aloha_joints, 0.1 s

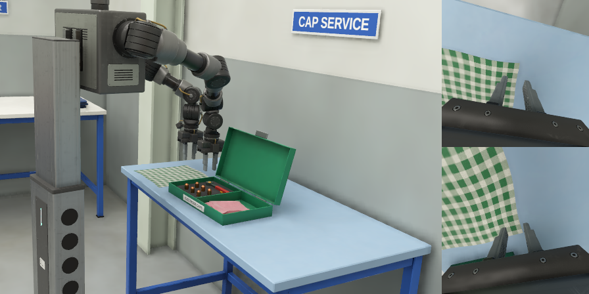R joints 75 -6 -129 55 -52 8 -101, 542 -46 50, -1 0 -100, 98 -17 -1, 32. L joints 69 7 -108 50 -62 -3 36, 575 146 50, -2 0 -100, 99 -17 -2, 32. Torso joints 926. Base. Camera -834 -1734 659, 63 74 -23, 77 -64 5
[1.209, 0.122, -1.883, 0.873, -1.084, -0.046, 0.624, 0.29, 1.308, -0.113, -2.244, 0.956, -0.900, 0.136, -1.764, 0.29, 0.926, 0.000, 0.000, 0.000]

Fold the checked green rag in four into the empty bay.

[1.167, 0.102, -1.899, 0.817, -1.044, -0.044, 0.606, 0.29, 1.234, -0.125, -2.203, 0.851, -0.919, 0.112, -1.858, 0.29, 0.927, 0.000, 0.000, 0.000]
